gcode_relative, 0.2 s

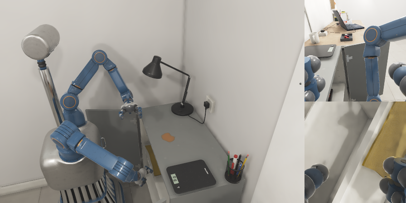R 442 -111 490, 59 41 -70, 57 40 72, 65, tips 0 -44 116, 15 43 117, -15 43 117. L 391 -25 968, -3 -100 -8, -100 3 0, 82, tips 0 53 116, 15 -51 117, -15 -51 117. Camera 274 -1136 1760, 19 82 -53, 97 -24 -4

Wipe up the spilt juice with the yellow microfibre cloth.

T1 G91 G1 X21.6 Y8.7 Z-12.4 A0.0 B0.0 C0.0 S65.2
T2 G91 G1 X0.0 Y0.0 Z0.0 A0.0 B0.0 C0.0 S81.6
